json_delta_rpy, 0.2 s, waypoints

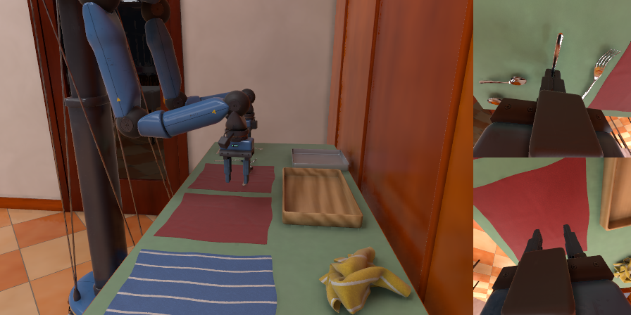R 460 -222 109, 0 0 -100, 100 -8 0, 45. L 423 381 55, 1 0 -100, -9 -100 -1, 5. Base. Camera 597 -1183 468, -14 95 -29, 99 14 -1

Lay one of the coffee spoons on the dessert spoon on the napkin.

{"right": {"position": {"x": 0.2, "y": 0.0, "z": 0.3}}, "left": {"position": {"x": 0.7, "y": -12.1, "z": 8.1}, "rotation": {"roll": -0.2, "pitch": 0.3, "yaw": -5.2}, "grip": 0.05}, "base": {"forward": -0.1, "left": 0.0, "turn_left": 0.0}}
